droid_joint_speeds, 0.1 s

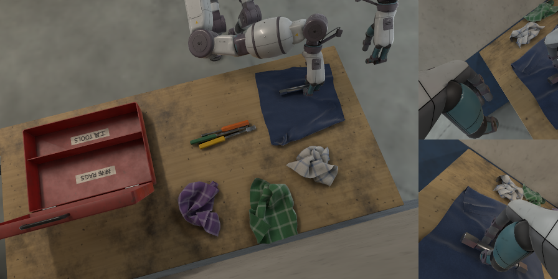R joints 98 11 -58 94 24 -107 68, 819 82 836, -1 -2 -100, 97 -23 -1, 13, tips 22 43 153, 30 74 155, 6 77 154. L joints 85 47 -25 109 50 -90 25, 804 309 934, 8 -1 -100, -99 14 -8, 36, tips 21 -30 153, 30 -86 155, 6 -86 154. Torso joints 282. Base. Camera 1279 -448 2020, -29 5 -96, 30 95 -4

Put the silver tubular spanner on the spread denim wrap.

[0.04, 0.09, -0.11, 0.03, 0.11, 0.15, 0.10, 1.00, 0.000, 0.000, 0.000, 0.000, 0.000, 0.000, 0.000, 0.000, 0.000, -0.01, 0.00, 0.00, 0.00, 0.00, 0.01, 0.00, 0.69, 0.000, 0.000, 0.000, 0.000, 0.000, 0.000, 0.000, 0.000, 0.000, 0.003, 0.000, 0.000, 0.00]
